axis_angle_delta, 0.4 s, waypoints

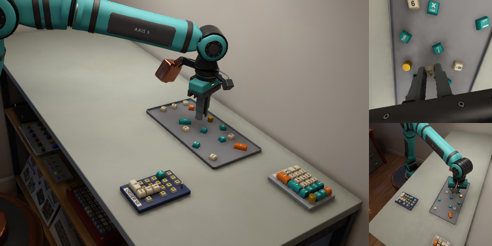R 758 -250 46, 0 0 -100, -90 -44 0, 17. Camera 138 -1164 658, 45 73 -51, 87 -48 8

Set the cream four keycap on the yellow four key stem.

position: -9.1 -6.6 2.8; rotation: 0.00 -0.01 -1.00 37.1; gripper: 0.0
